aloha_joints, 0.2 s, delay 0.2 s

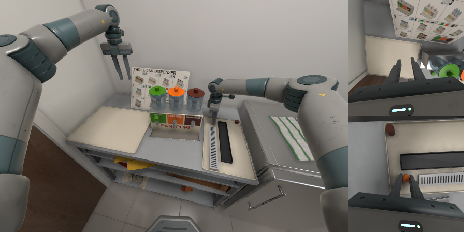R joints 95 27 -115 73 -83 79 -24, 707 -250 22, -7 -16 -98, -93 37 0, 25. L joints 108 28 -94 54 -80 103 -148, 759 298 305, 0 0 -100, 11 -99 0, 34. Torso joints 631. Base. Head 2 42. Camera 141 3 582, 74 3 -67, 4 -100 0
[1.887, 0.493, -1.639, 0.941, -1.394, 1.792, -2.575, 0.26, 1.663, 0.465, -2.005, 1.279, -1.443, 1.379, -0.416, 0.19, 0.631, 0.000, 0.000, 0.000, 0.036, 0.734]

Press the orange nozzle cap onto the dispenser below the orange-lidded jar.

[1.887, 0.494, -1.639, 0.943, -1.394, 1.792, -2.574, 0.26, 1.717, 0.475, -1.987, 1.300, -1.417, 1.430, -0.416, 0.00, 0.631, 0.000, 0.000, 0.000, 0.036, 0.734]
